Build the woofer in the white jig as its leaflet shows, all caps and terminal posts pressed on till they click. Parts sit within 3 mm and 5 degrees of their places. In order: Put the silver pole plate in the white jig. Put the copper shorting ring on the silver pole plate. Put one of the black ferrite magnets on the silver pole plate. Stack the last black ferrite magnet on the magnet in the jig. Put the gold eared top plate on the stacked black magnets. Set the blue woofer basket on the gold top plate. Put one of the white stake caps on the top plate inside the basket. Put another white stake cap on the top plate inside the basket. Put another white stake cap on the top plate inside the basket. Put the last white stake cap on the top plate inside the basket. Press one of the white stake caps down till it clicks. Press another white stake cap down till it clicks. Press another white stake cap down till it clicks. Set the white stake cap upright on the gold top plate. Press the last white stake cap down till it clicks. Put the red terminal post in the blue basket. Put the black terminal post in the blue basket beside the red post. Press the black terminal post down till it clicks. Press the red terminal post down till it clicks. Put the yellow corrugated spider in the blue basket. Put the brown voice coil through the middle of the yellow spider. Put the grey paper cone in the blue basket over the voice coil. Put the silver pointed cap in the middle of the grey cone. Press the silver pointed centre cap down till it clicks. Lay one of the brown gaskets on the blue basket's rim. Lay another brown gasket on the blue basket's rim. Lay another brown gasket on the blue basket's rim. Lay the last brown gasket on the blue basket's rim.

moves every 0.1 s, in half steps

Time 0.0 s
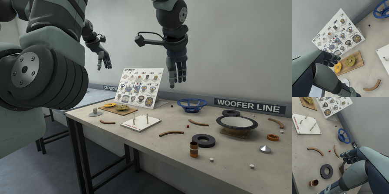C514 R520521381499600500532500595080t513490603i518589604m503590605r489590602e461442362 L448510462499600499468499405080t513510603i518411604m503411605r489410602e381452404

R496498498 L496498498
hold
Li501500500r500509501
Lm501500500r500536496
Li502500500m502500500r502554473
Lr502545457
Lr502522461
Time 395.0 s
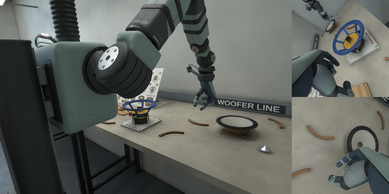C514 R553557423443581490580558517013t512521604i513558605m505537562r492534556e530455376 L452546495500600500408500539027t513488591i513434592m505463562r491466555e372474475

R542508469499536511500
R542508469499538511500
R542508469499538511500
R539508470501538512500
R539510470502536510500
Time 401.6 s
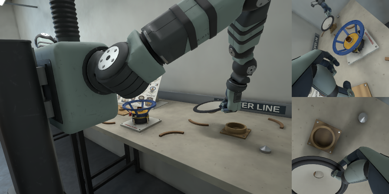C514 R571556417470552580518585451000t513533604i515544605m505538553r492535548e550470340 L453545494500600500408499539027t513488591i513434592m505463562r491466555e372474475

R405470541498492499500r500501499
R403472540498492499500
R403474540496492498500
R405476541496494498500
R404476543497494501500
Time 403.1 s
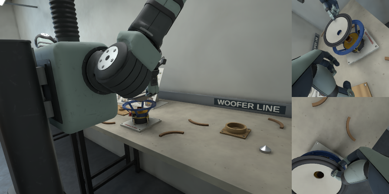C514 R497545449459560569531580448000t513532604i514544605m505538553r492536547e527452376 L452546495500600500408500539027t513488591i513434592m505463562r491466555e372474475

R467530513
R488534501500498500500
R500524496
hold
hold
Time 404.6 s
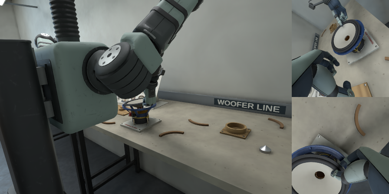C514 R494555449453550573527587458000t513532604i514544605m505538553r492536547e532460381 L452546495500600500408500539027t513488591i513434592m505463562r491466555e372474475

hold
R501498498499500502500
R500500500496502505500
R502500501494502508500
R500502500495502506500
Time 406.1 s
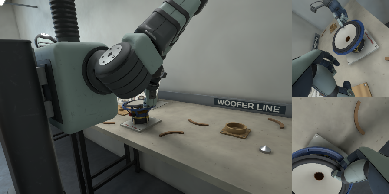C514 R494557450452550572522586455000t513533604i514544605m505538553r492536547e534462382 L452546495500600500408500539027t513488591i513434592m505463562r491466555e372474475

R500502496
R500502496
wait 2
Rt501507497i501494498
Rt500503499i500498499
R501498498t500499500i500501500
hold
Ri500502500
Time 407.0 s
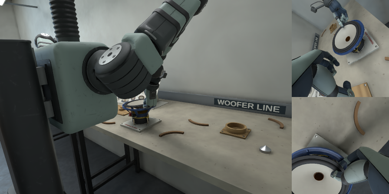C514 R494557450452550572522586454000t512531605i514545605m505538553r492536547e534462382 L452546495500600500408500539027t513488591i513434592m505463562r491466555e372474475

Rt501499500
Rt500497500i499504500
R499500497t500495499i499508500m500499502r500499502
Rt500495500i498510501m500498504r500499504
Rt500498500i498512501m500499506r500499504
Ri498511501r500499505
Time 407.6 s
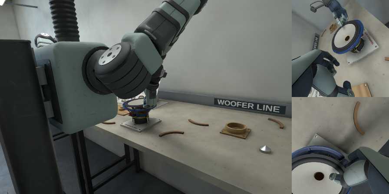C514 R494557449452551572523586454005t513526604i513550604m505536558r492535551e533462382 L452546494500600500408500539027t513488591i513434592m505463562r491466555e372474475

R499502497t500501500i498510501r500499505
R499500497i499508501m500500502
R499498497m500500502
R500498496i499504501
R503498490i499503501m500500502
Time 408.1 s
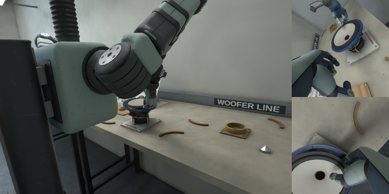C514 R494557450452551571523586454007t513526604i512556605m505536561r492534555e533462382 L452546495500600500408500539027t513488591i513434592m505463562r491466555e372474475

R506500487i499502501
R508500484i500500501
R509498482
R511498481i500499500
R511500481
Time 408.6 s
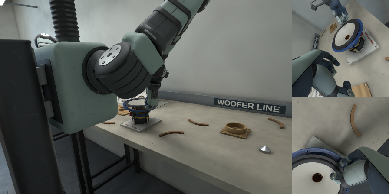C514 R496556446452550572522586455005t513526604i513553606m505536562r492534555e535461379 L452546495500600500408500539027t513488591i513434592m505463562r491466555e372474475

R510500480
R510498480
R510498480
R510498483
R509498486
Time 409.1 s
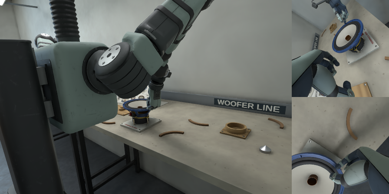C514 R499556442452550572522586455004t513526604i513551605m505536562r492534555e537461375 L452546495500600500408500539027t513488591i513434592m505463562r491466555e372474475

R504498491
Ri500501500
Ri500499499
hold
Ri500499500
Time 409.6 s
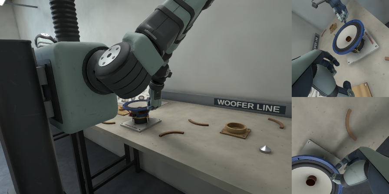C514 R499556442452550571522586454005t513526604i513552605m505536562r492534555e537461374 L452546495500600500408500539027t513488591i513434592m505463562r491466555e372474475

R499492497
R500482496
R500474496
R499472497
R498478499
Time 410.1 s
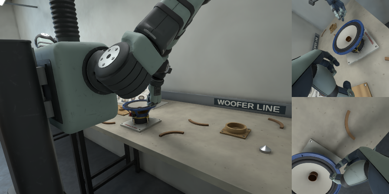C514 R499551442452550572523586455005t513526604i513552605m505536562r492534555e536458371 L452546495500600500408500539027t513488591i513434592m505463562r491466555e372474475

hold
hold
hold
Rt500499501i500502501m500500501
R500498496t500491502i500511502m499501510
Rt500479502i502523502m498508527
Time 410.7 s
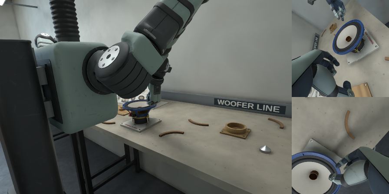C514 R499550442452550572522586455013t512522606i513559607m505536568r492534555e536458371 L452546495500600500408500539027t513488591i513434592m505463562r491466555e372474475

Rt500469499i504530499m498531539
Rt500471497i505526496m500549532
Ri506515496
Ri504507498m502527503
Rm501511500
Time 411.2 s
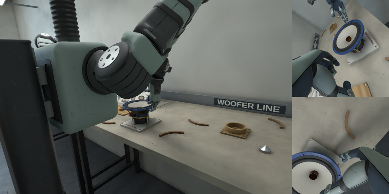C514 R499550442452550572522586454080t512490603i520587605m505586605r492534555e536458371 L452546495500600500408500539027t513488591i513434592m505463562r491466555e372474475

hold
R509496491498498499500t500503501i500496501m500495500
R527488482493490497500t500506501i500492501m500490500
R544486472490484493500t500509501i500489501m500489500
R558492463487478489500t500511501i500490500m500490500
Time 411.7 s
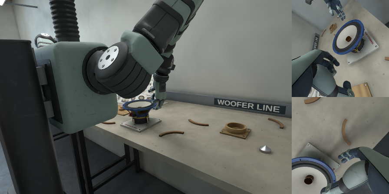C514 R505549438448556565529583452069t512497605i520579606m505579606r492534555e536456367 L452546495500600500408500539027t513488591i513434592m505463562r491466555e372474475

R566500459485474486500t500511500i500490500m500490500
R572506457484472483500t500510500i500497500m500496500
R574510456484470481500t500503500i500497500m501495500
R575512454484470481500t500503500i500497500
R574512451485470480500t500504500i500499500m500497499
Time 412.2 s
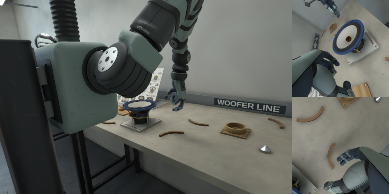C514 R525552426444572541554570452051t512507605i520571606m506570606r492534555e534453365 L452546495500600500408500539027t513488591i513434592m505463562r491466555e372474475

R574514451487470481500t501518498i500493499m500492498r500500498
R573514453488470479500t500500499i500499500m499500500r500500501
R573516453488470479500t500497500m500502501r500500501
R573518453489470477500i500502500m500504501
R572518452492472476500
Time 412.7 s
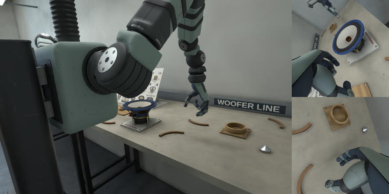C514 R544556414451585518577552464047t512509605i520569606m505569606r492534556e530451367 L452546495500600500408500539027t513488591i513434592m505463562r491466555e372474475

R572520452493472477500t500499500
R573520450493470477500e511508501
R573520450494470475500
R573522450494470475500
R571524450496472476500
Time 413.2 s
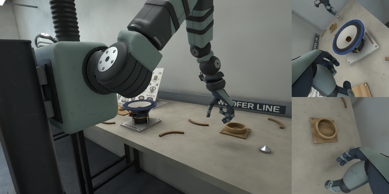C514 R564562402467594503593533485048t512509604i520570605m505570605r492534556e533453367 L452546495500600500408500539027t513488591i513434592m505463562r491466555e372474475

R573524450499472475500
R573524450500470476500
R572526448500470476500
R571528450503472475500
R568528451503472475500
